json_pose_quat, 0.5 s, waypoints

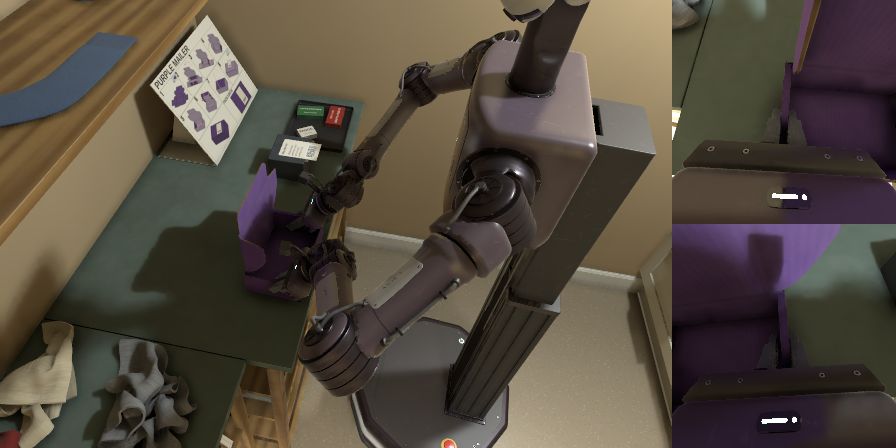R 493 -58 841, 66 3 -75, 3 -100 -1, 16. L 467 148 847, 67 3 -74, 5 -100 1, 9. Base. Camera 185 756 1823, 15 -64 -75, -96 -27 4
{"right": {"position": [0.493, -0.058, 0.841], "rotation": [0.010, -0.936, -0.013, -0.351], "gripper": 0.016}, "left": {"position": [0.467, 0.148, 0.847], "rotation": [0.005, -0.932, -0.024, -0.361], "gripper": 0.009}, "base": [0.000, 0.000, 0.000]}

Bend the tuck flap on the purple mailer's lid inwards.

{"right": {"position": [0.469, -0.089, 0.925], "rotation": [0.142, -0.894, -0.151, -0.398], "gripper": 0.058}, "left": {"position": [0.467, 0.147, 0.842], "rotation": [0.007, -0.933, -0.020, -0.358], "gripper": 0.005}}
